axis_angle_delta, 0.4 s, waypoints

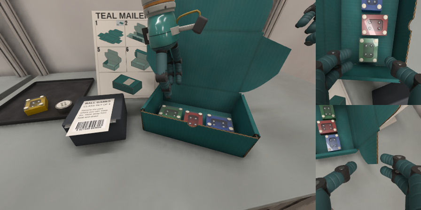R 518 -177 236, 36 39 -85, 93 -20 31, 37, tips 0 -28 145, 12 27 146, -12 27 146. L 469 67 113, 0 -21 -98, -100 4 -1, 52, tips 0 35 146, 12 -34 147, -12 -33 147. Base. Head 16 37. Camera 192 24 257, 77 22 -60, 27 -96 0

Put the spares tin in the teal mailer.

right position: 0.0 0.0 0.0; gripper: 3.8; thumb: 0.0 0.0 0.0; index: 0.0 0.1 0.0; middle: 0.0 0.0 0.0
left position: -1.3 7.6 2.6; rotation: -0.15 -0.06 0.99 15.0; gripper: 6.6; thumb: 0.0 0.7 0.0; index: 0.0 -0.7 0.0; middle: 0.0 -0.8 0.0
base: 0.0 0.0 0.0
head: -0.1 0.0
